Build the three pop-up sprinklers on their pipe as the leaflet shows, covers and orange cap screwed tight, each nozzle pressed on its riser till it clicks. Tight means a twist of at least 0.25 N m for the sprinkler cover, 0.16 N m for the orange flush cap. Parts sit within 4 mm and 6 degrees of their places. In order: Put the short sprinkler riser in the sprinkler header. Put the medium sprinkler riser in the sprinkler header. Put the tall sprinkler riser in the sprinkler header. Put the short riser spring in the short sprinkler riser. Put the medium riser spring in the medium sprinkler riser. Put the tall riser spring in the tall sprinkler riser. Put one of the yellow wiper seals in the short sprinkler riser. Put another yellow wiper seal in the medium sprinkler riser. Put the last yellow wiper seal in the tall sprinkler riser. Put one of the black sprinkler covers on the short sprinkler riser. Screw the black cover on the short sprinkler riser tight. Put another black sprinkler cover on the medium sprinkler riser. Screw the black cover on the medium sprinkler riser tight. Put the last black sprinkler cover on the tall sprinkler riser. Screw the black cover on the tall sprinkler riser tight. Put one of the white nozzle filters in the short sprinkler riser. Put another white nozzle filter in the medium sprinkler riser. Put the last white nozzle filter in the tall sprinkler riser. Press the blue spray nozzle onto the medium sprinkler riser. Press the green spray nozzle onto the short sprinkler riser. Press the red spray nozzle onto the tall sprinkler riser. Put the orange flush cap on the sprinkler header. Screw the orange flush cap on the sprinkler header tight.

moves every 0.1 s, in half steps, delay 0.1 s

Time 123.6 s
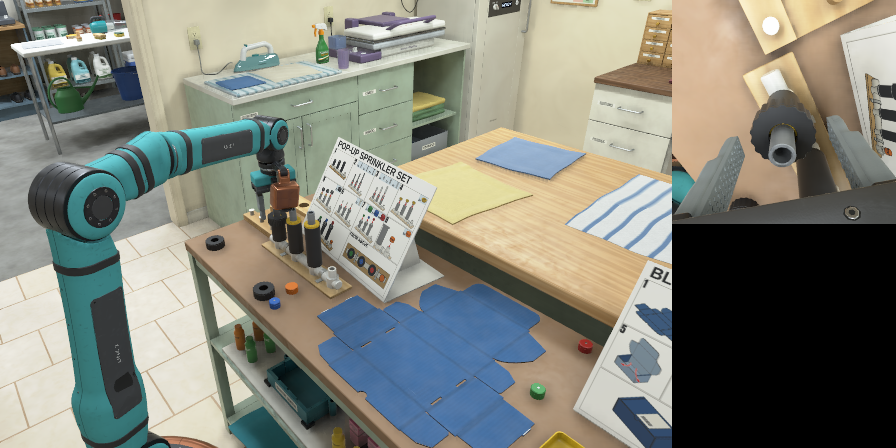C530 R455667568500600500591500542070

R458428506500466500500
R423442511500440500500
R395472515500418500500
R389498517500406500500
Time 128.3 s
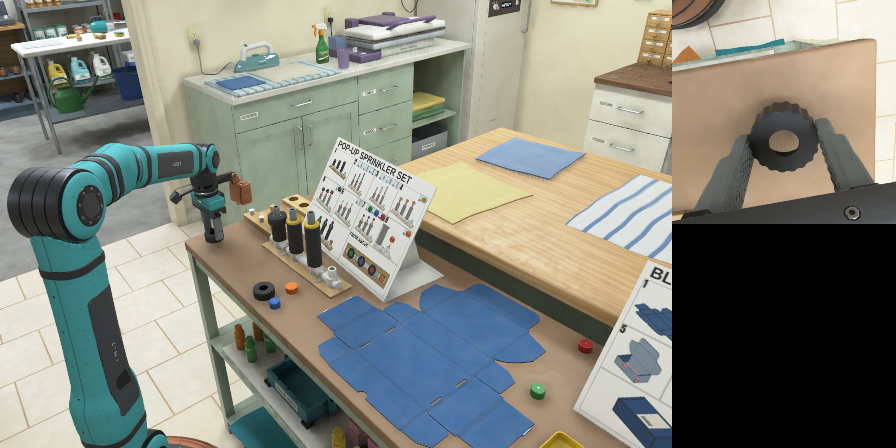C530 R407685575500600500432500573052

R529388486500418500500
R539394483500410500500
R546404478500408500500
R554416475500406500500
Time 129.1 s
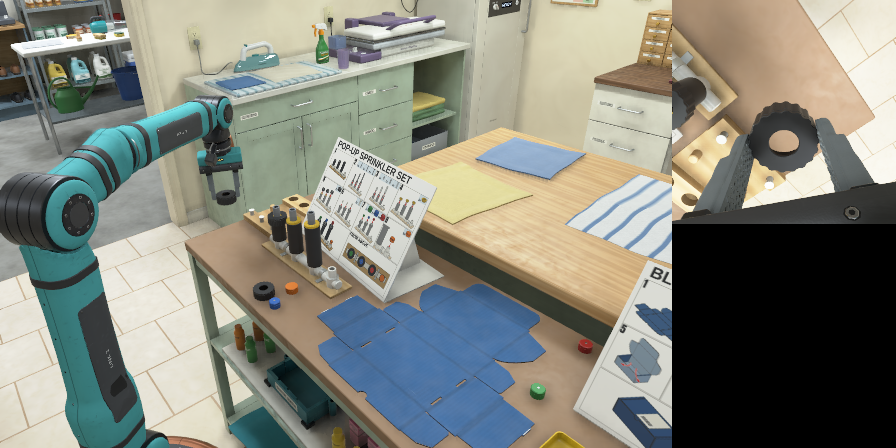C530 R423653569500600500404500472052

R575456466500406500500
R579462465500406498500
R583468465500404498500
R589472462500404498500
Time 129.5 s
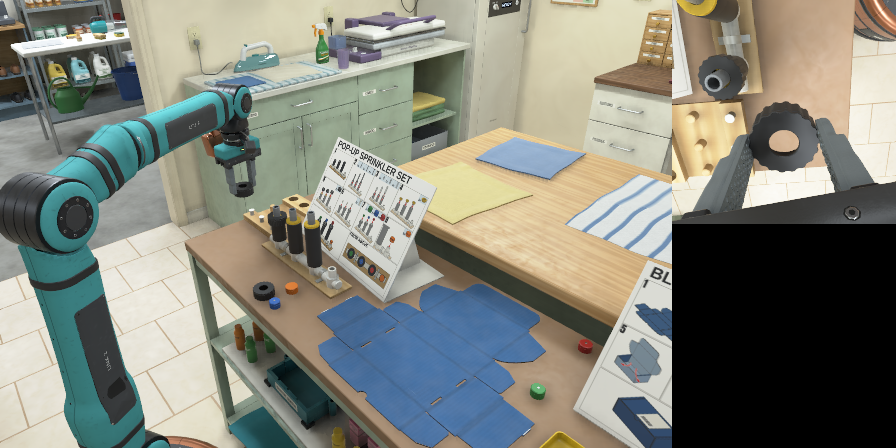C530 R437646563500600501435500424052

R593478460498404498500
R601486457498406498500
R603496457498410498500
R597514460500422500500
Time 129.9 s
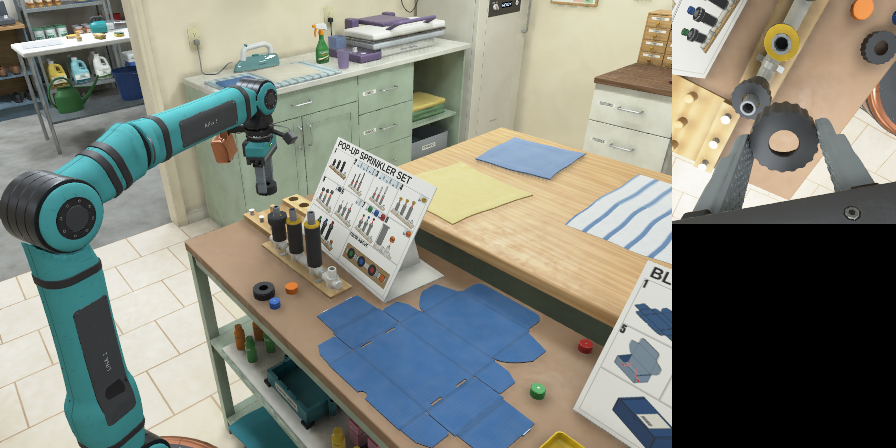C530 R454642556500600500489500401052

R581530465500436500500
R552540476500456498500
R527538488500474498500
R506524496500488498500
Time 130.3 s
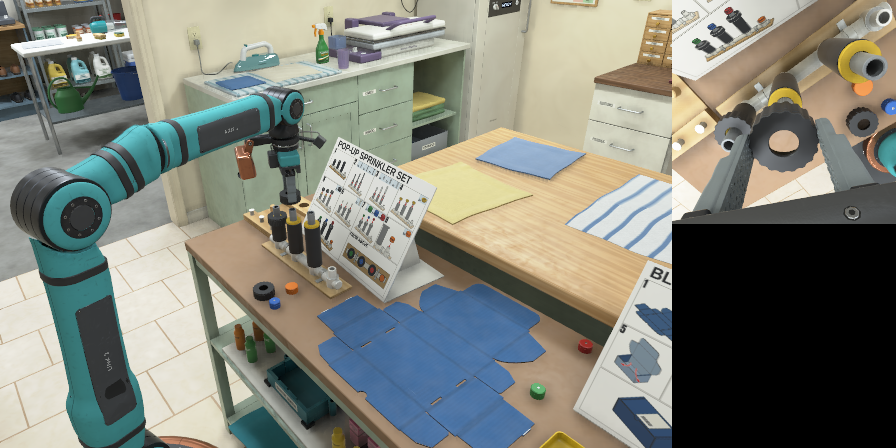C530 R468648551499600500526500403052

hold
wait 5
R498498500
hold
hold
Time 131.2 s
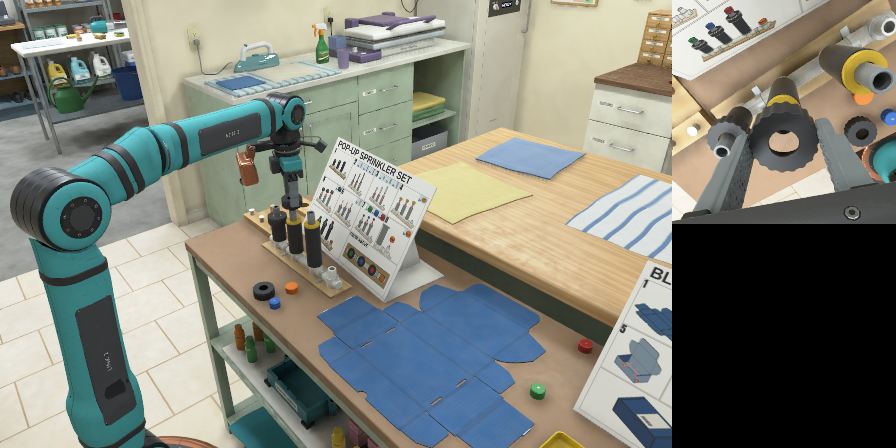C530 R468650551500600500529500404052

R498498498
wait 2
R498504498
R498512498
R498518498
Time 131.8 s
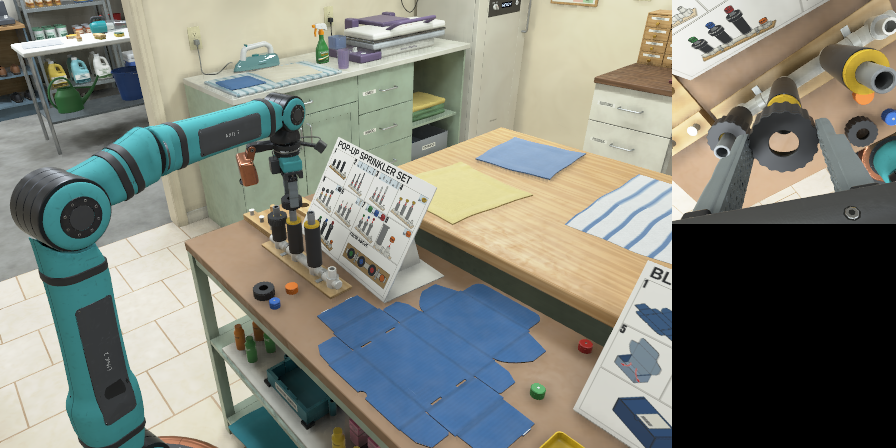C530 R468651551500600500529500404052

R500518498
R500522498
R500528498
R498536498
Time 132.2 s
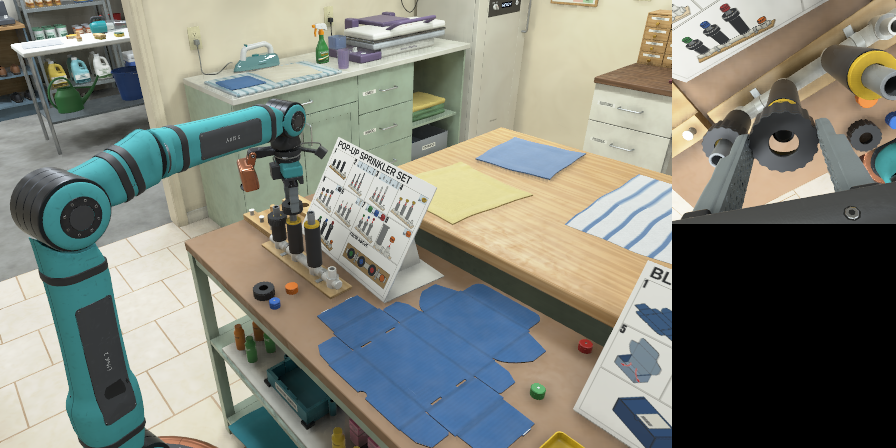C530 R468655551500600500529500404052

R498540498
R498536498
R498528498
R498516498
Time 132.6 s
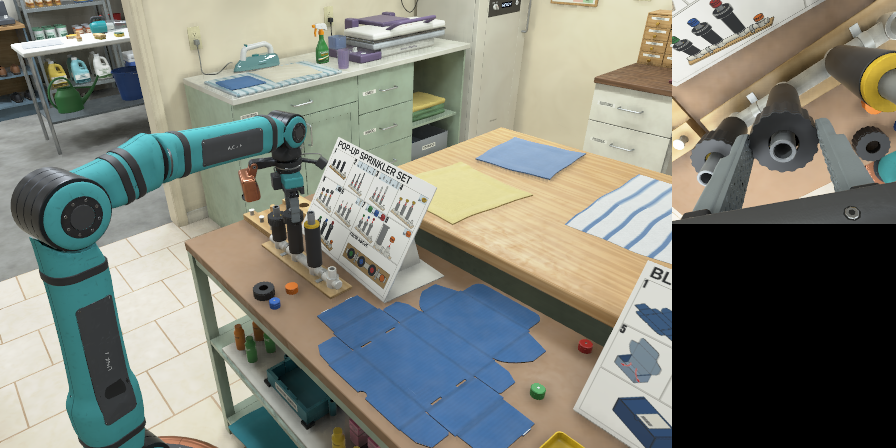C530 R468662551500600500529500404052

hold
R498502498
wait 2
R498502498500544500500
R498502498500590500500
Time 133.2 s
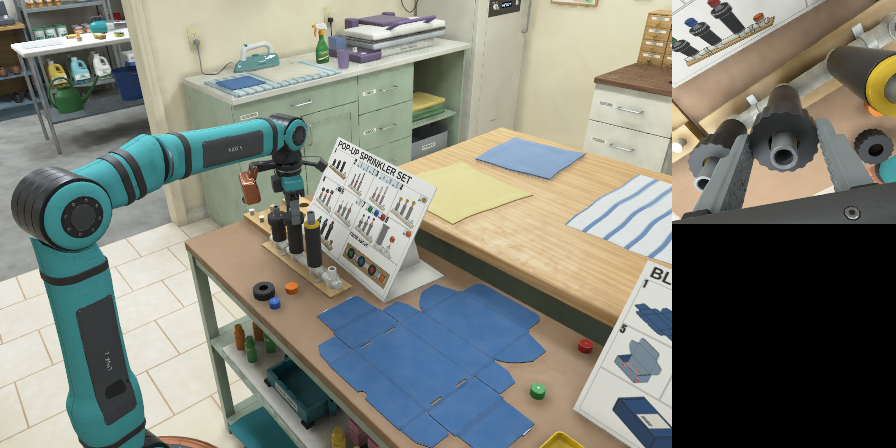C530 R468663551500600500529500404052

R498502498500624500500
R498502498500630500500
R498502498500630500500
R498502498500632500500
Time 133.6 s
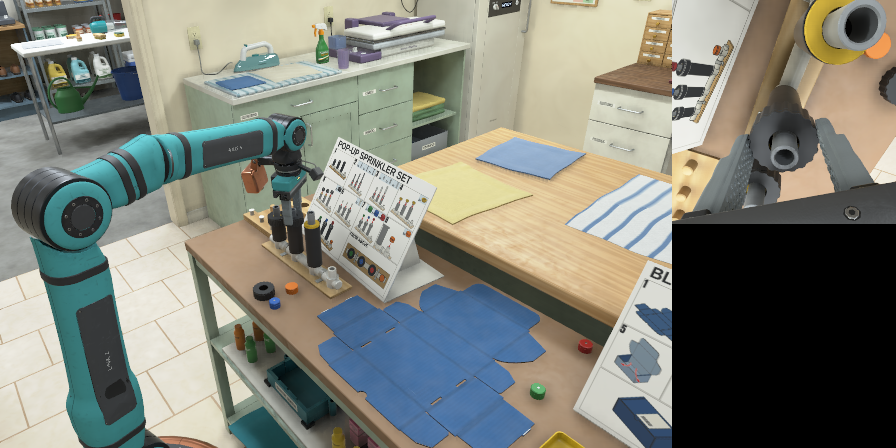C530 R468663551500600500459500409052

R498502498500632500500
R498502498500632500500
R498502498500630500500
R498502498500630500500
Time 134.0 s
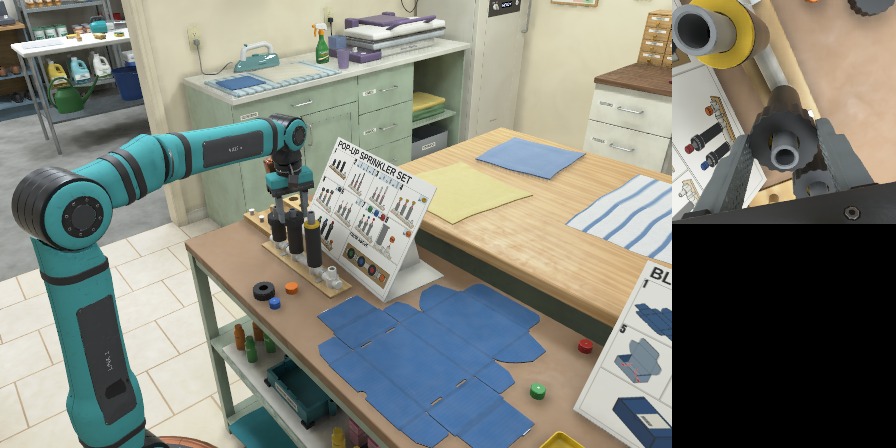C530 R468663551500600500406500467052

R498502498500630500500
R498502498502632500500
R498502498502632500500
R498502498500632500500
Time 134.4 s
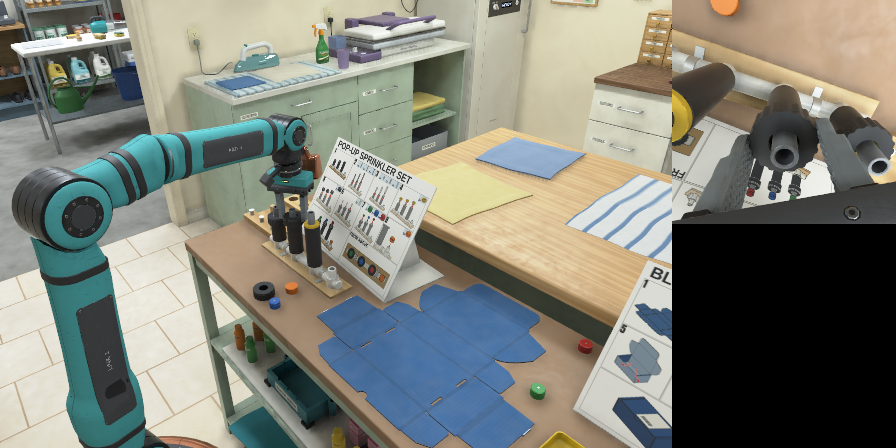C530 R468663551500600500411500545052

R498502498500630502500
R498502498500630502500
R498502498500630500500
R498502498500632500500
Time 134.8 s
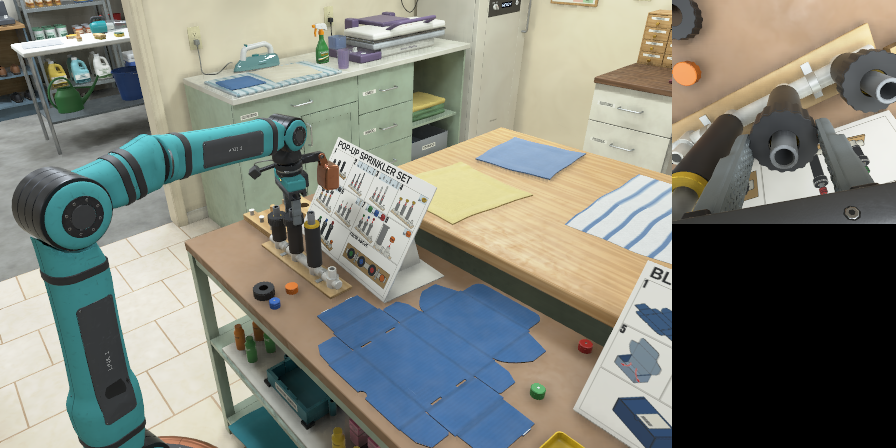C530 R468663551500600500470500595052

R498502498500632500500
R498502498500632500500
R498502498500632500500
R498502498500630500500
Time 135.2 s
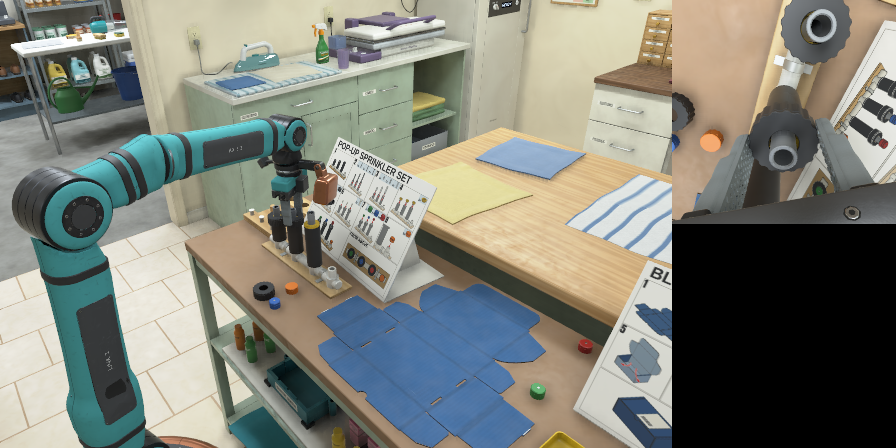C530 R468663551500600500548500587052

R498502498500630500500
R498502498500624500500
R498502498500588500500
hold
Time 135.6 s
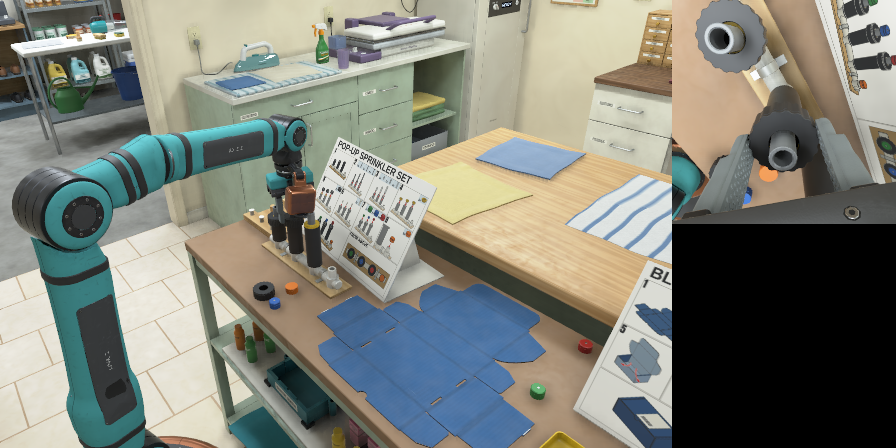C530 R468663551500600500596500528052

hold
hold
hold
R498498498
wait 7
R498498498500500500510
hold
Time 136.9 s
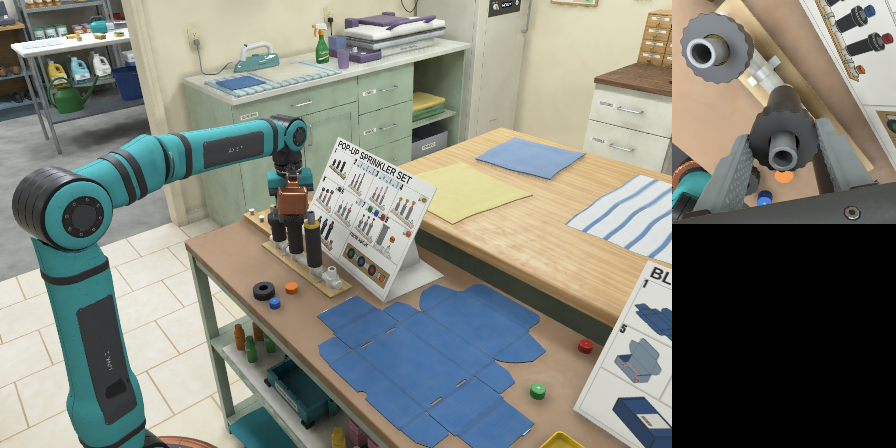C530 R468663551500600500598500518052

hold
hold
R500498498500490500500
R500500498500454500500
R500502498500414500500
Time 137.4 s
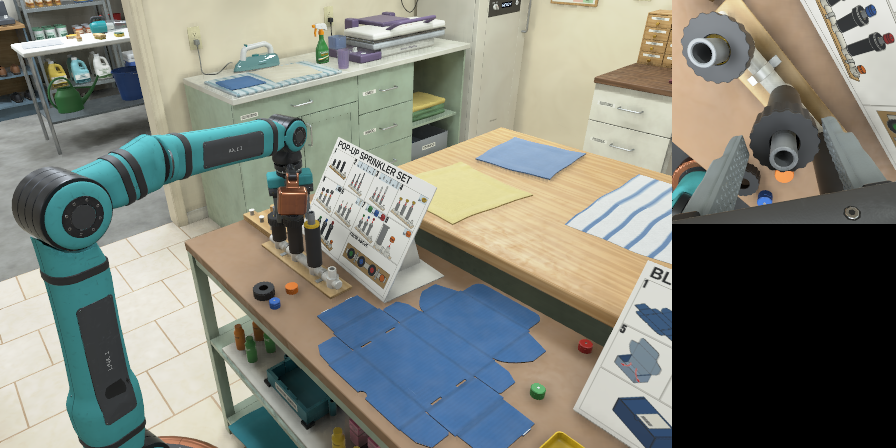C530 R468664551500600500598500519062

R498500498500384500500
R498498498502376500500
R498496498502374498500
R500498498502376498500
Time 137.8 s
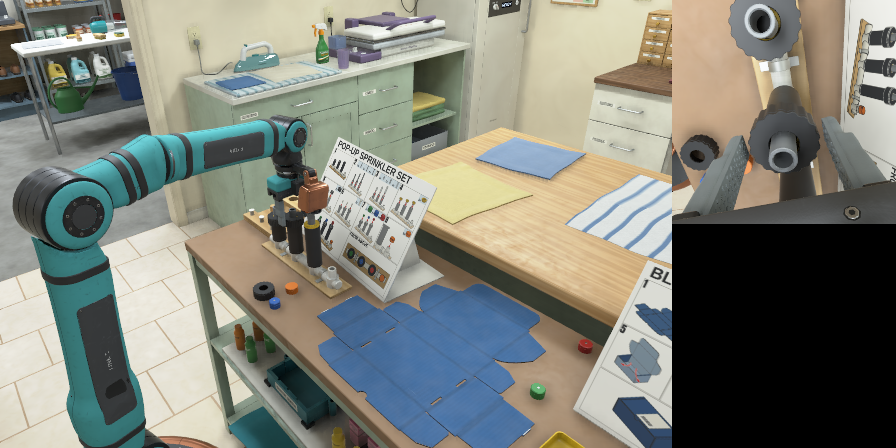C530 R468664551499600500569501572062

R500498500500376498500
R498498500500376500500
R498496500500374500500
R498496498500374500500
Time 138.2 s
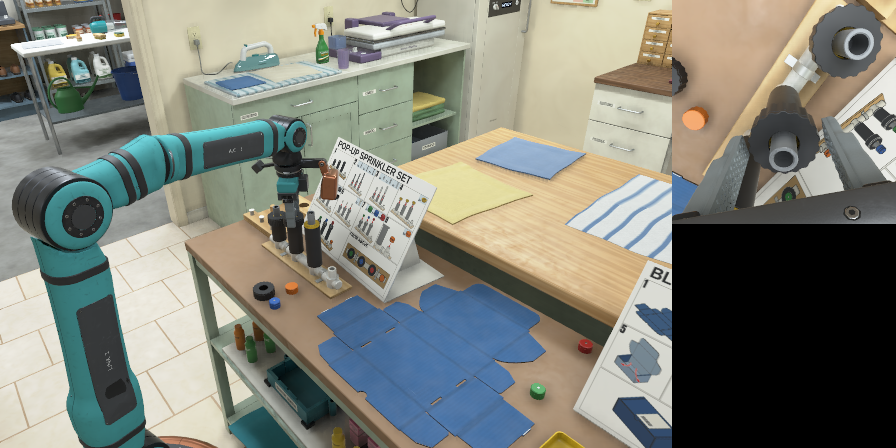C530 R468664551500600500499500600062

R500496498500374500500
R500498498500376500500
R500498498502376500500
R498498498502376500500
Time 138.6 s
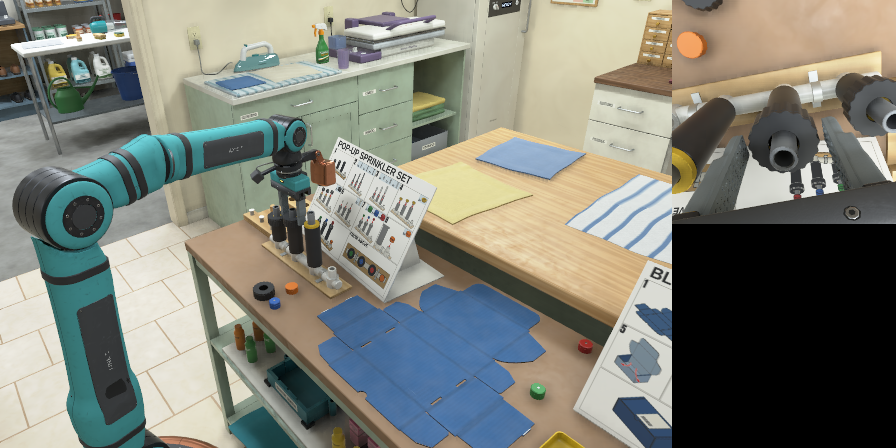C530 R468664551500600499429500571062

R498496498500374500500
R498496498500374500500
R500496498500374500500
R500498498500376502500
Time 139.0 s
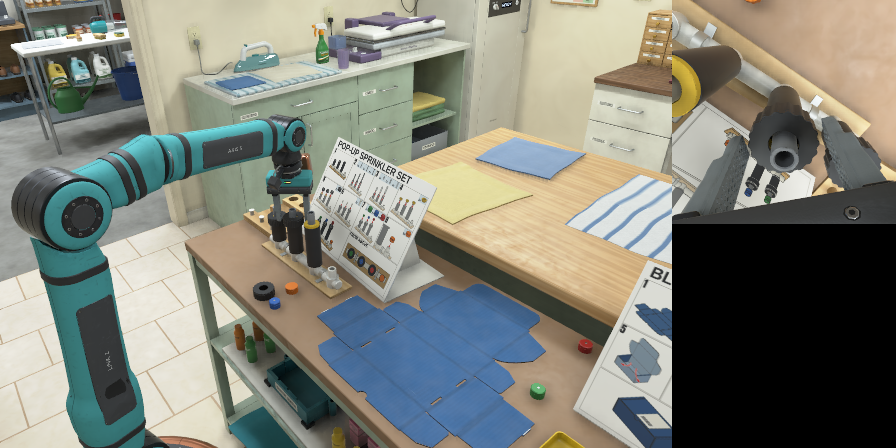C530 R468664551500600500400500500062

R500498498500376500500
R498498500500376500500
R498496498500376500500
R498496498500376500500
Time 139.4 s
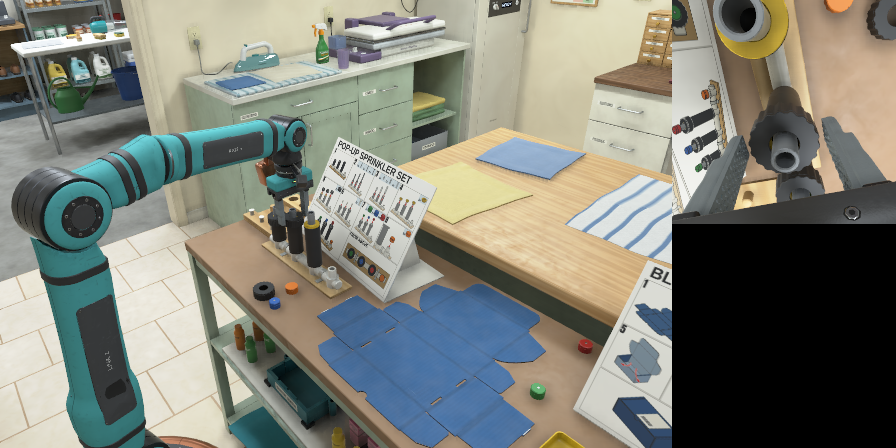C530 R468664551500600500428500431062

R500498500500374500500
R500498500500384500500
R500498500498422500500
R498498498498464500500
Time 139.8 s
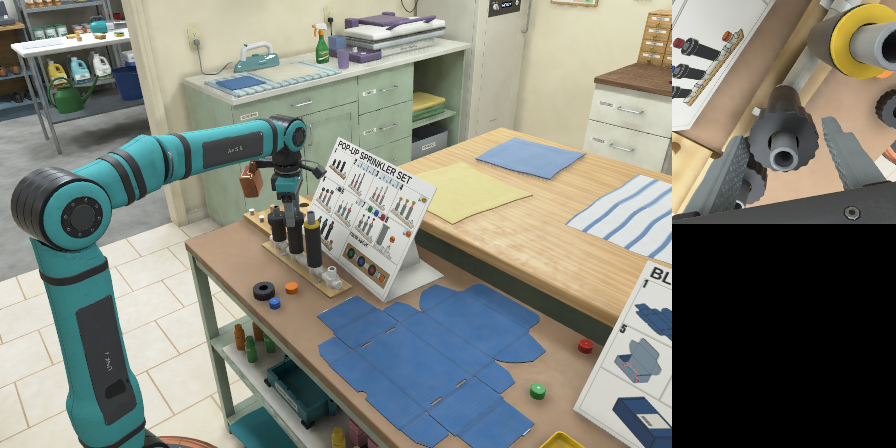C530 R468664551500600501497501400062

R498498498
R498498498500500500500
hold
R498498498500500500478
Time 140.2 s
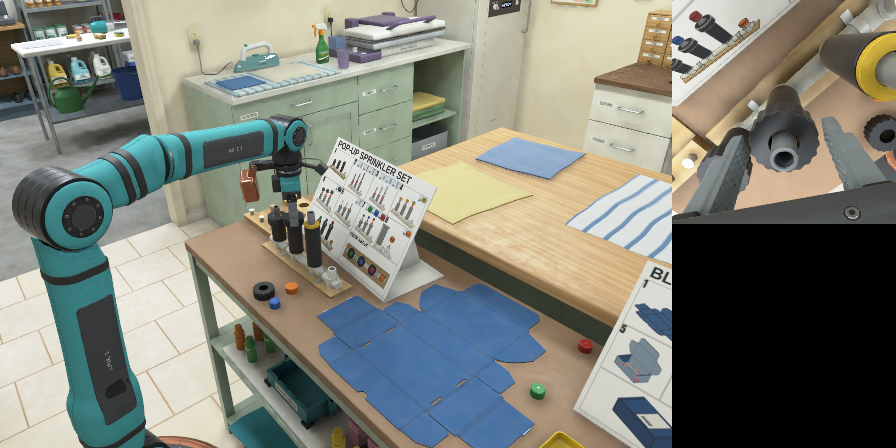C530 R468664551500600500513500401062

hold
hold
hold
R500496498500510500500
R500498498500550500500
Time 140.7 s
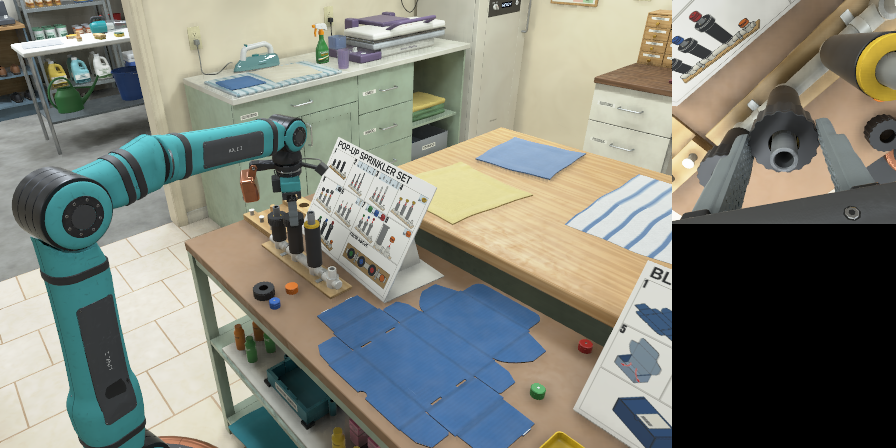C530 R468664551500600500513500401052

R500498498500592500500
R498498498500620500500
R498498498500628500500
R498498498500630500500
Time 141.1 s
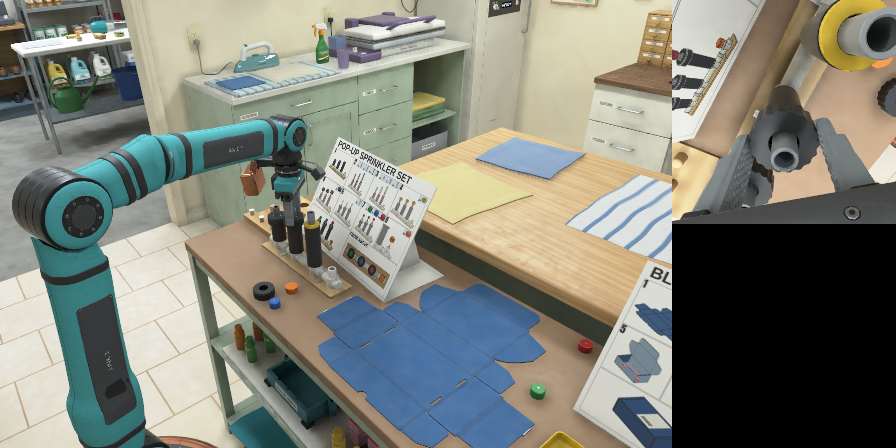C530 R468664551500600500468500405052

R498498498500630500500
R498498498500630500500
R498498498500630500500
R498498498500630500500
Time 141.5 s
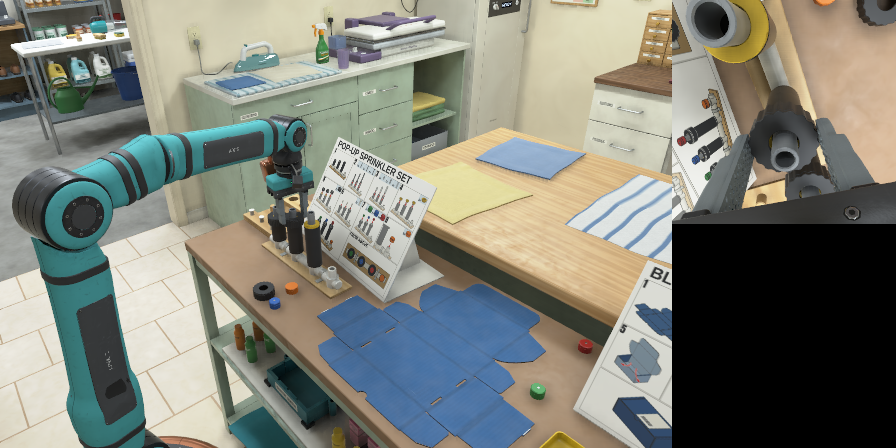C530 R468664551500600500410500457052

R498498498500630500500
R498498498500630500500
R498498498500630500500
R498498498500630500500
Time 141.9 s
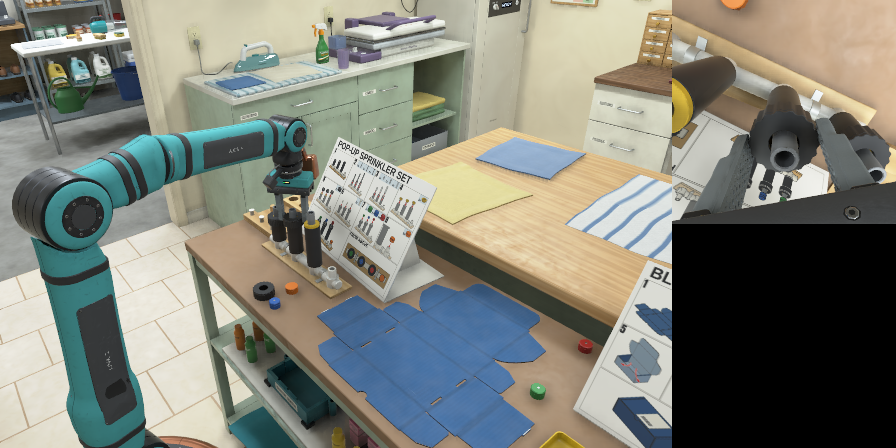C530 R468664551500600500407500536052

R498498498500628500500
R498498498500628500500
R498498498500630500500
R498498498500630500500
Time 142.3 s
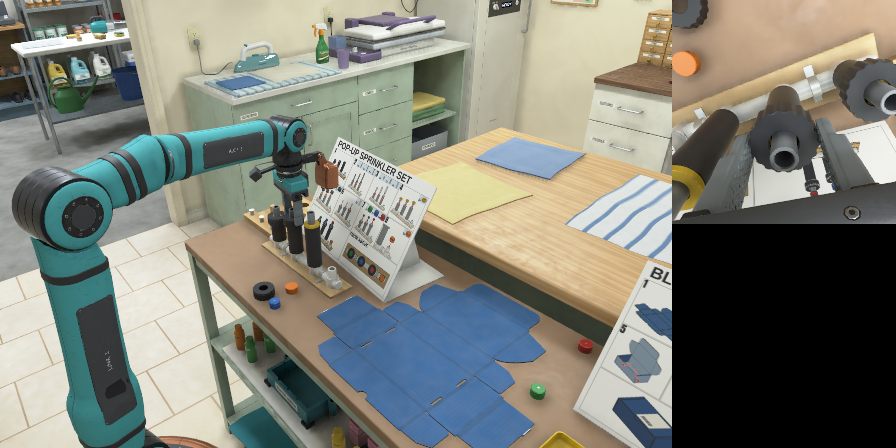C530 R468664551500600500460500592052

R498498498500630500500
R498498498500630500500
R498498498500630500500
R498498498500630500500
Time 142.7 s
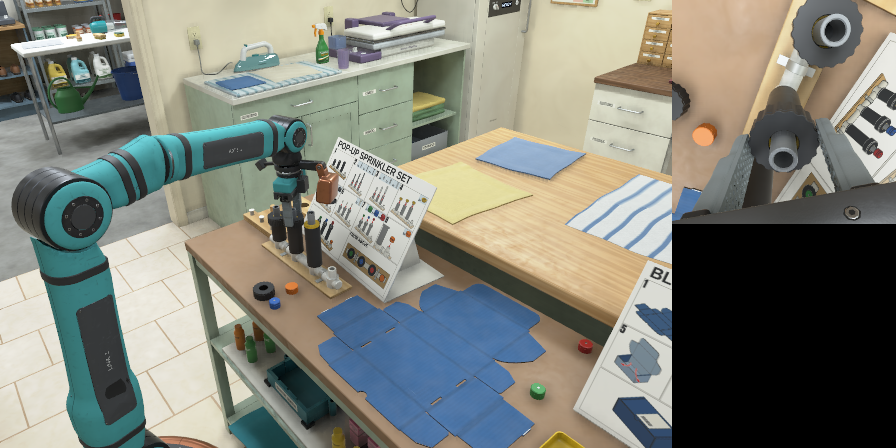C530 R468664551500600500539500592052

R498498498500630500500
R498498498500630500500
R498498498500620500500
R498498498500580500500
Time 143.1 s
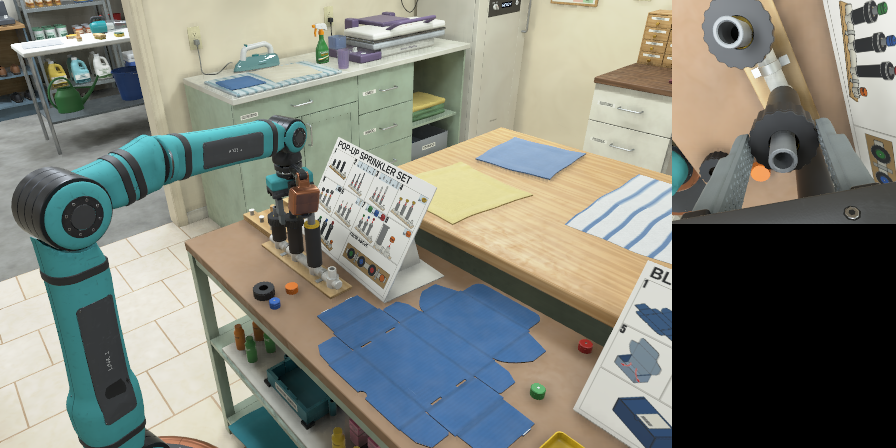C530 R468664551500600500593500536052

R498498498500538500500
hold
hold
R498496498500500500510
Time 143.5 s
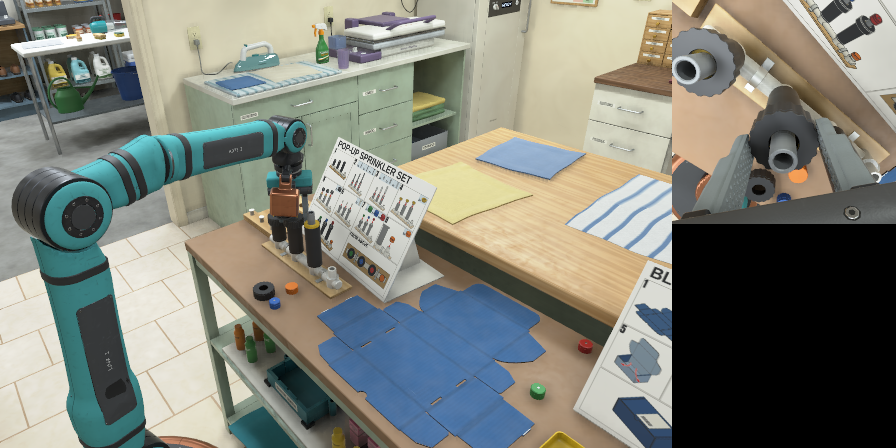C530 R468664551500600500600500500052

hold
hold
hold
hold
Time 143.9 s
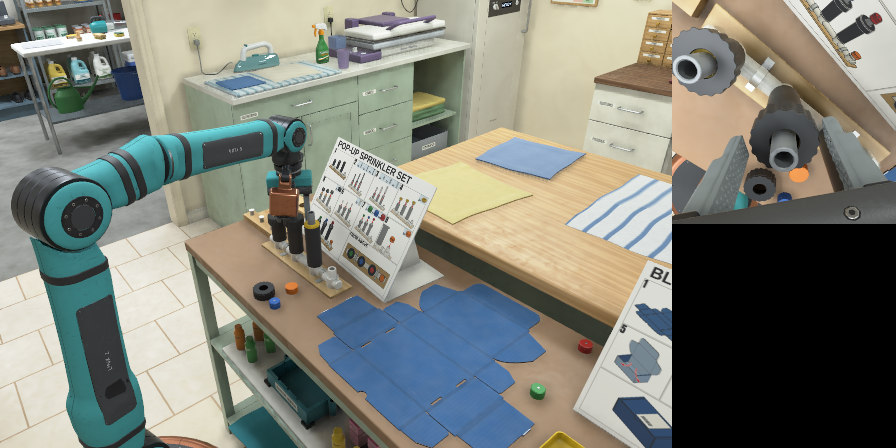C530 R468664551500600500600500500062

R500498500500472500500
R500498498500428500500
R500498498500390500500
R498498498500374500500
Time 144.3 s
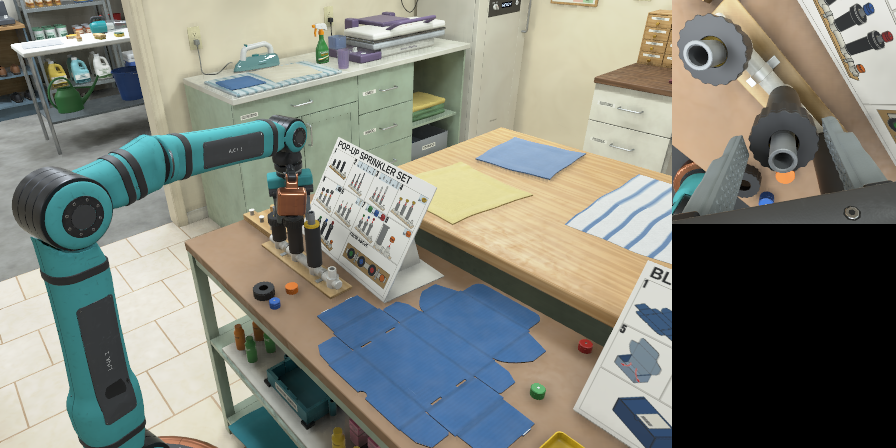C530 R468664551500600500597500525062

R498498498500370500500
R498498498500370500500
R500498498500370500500
R498498498502370500500
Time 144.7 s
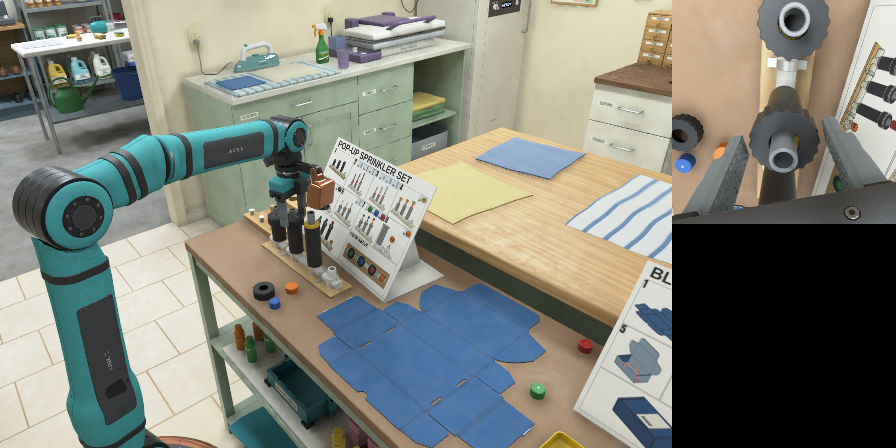C530 R468664551500600500549501587062

R498498500502370500500
R498496498502370500500
R500496498500370498500
R500498498500370500500
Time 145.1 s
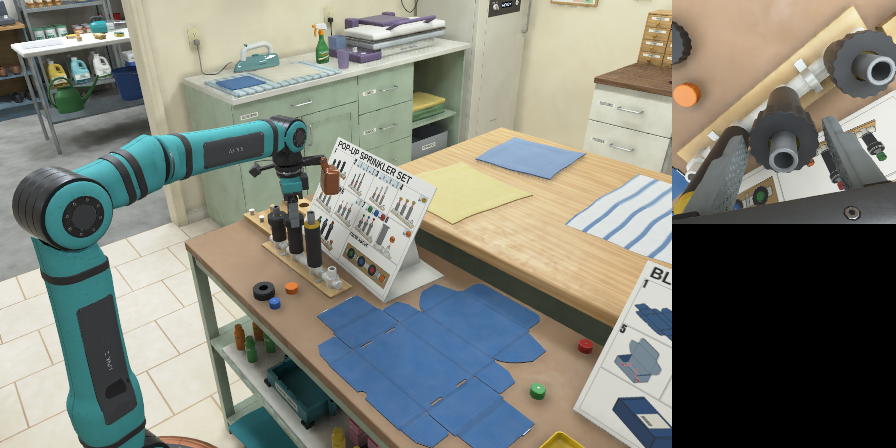C530 R468664551500600500471500596062

R498498498500370500500
R498498498502372500500
R498498498502372500500
R500498498502370500500
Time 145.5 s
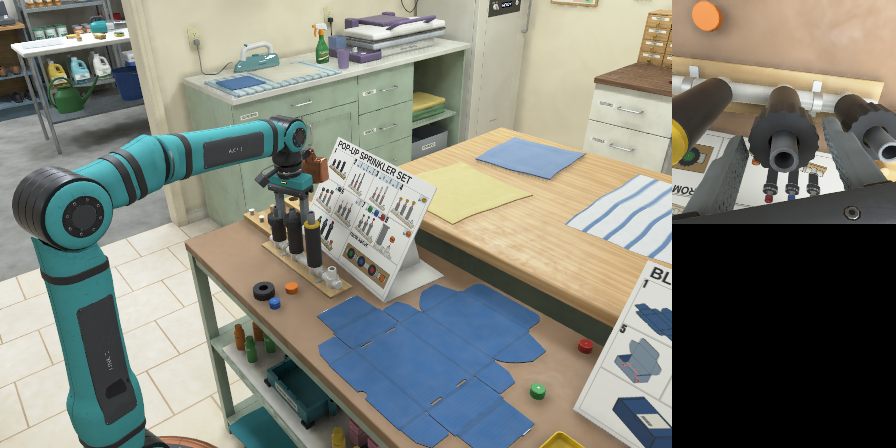C530 R468664551500600500411500546062

R500498500500370500500
R500498500500370500500
R498498498500370500500
R498498498500370500500
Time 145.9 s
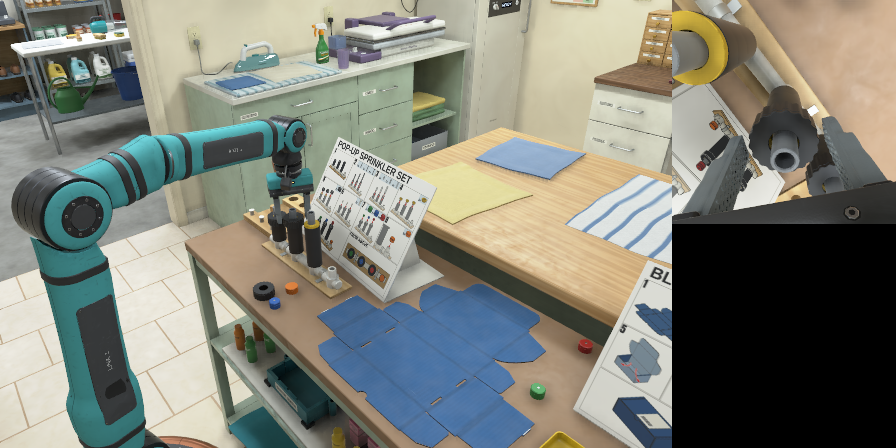C530 R468664551500600500406500467062

R500498498500372500500
R500498498500372500500
R500498498500370500500
R498498498500370500500
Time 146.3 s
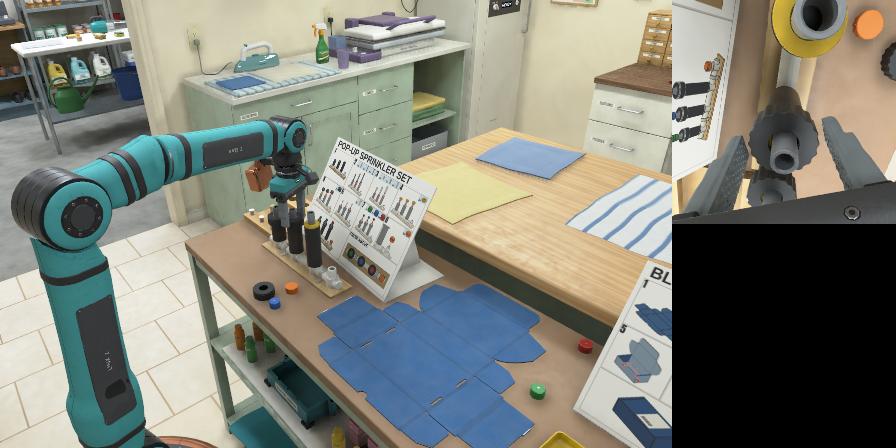C530 R468664551500600500458501409062

R498496500498398500500
R498498500498442500500
hold
R500498498
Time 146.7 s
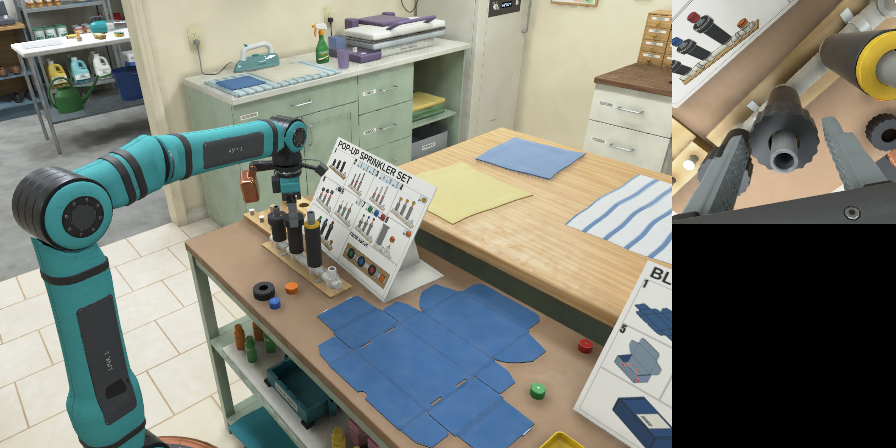C530 R468664551500600500512500401062

hold
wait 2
R498498498500500500478
hold
hold
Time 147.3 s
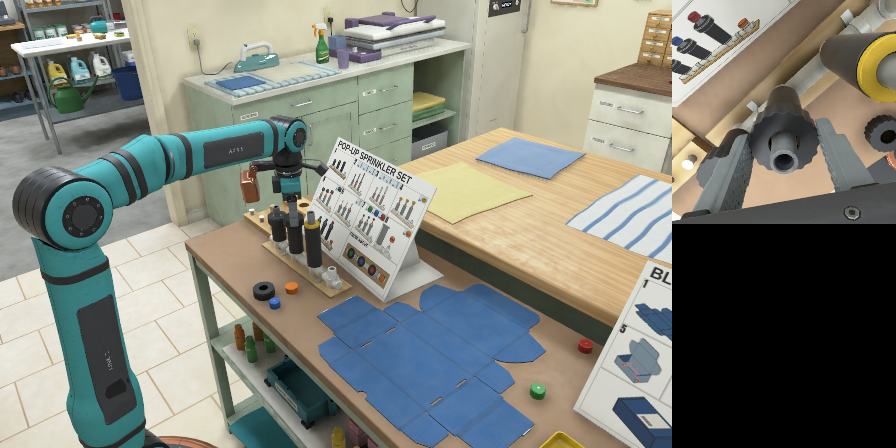C530 R468664551500600500512500401052

hold
R498498498500510500500
R498498498500550500500
R498498498500592500500
R498498498500620500500
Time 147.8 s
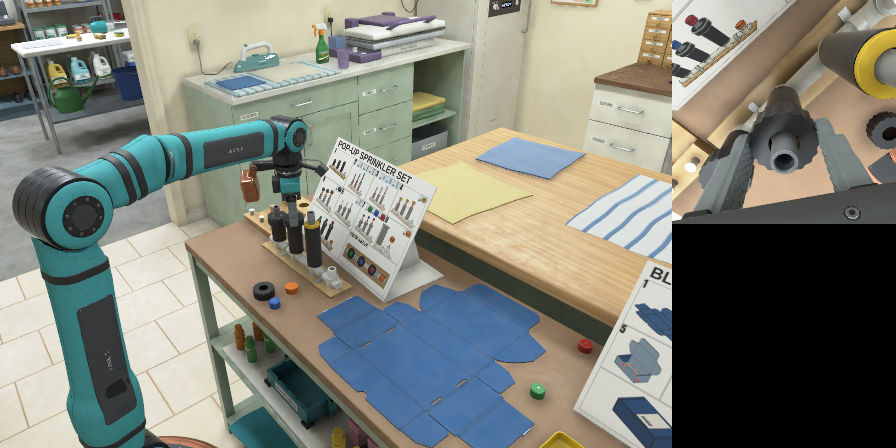C530 R468664551500600500504500400051

R498498498502628500500
R498498498500630500500
R498498498500630500500
R498498498500630500500
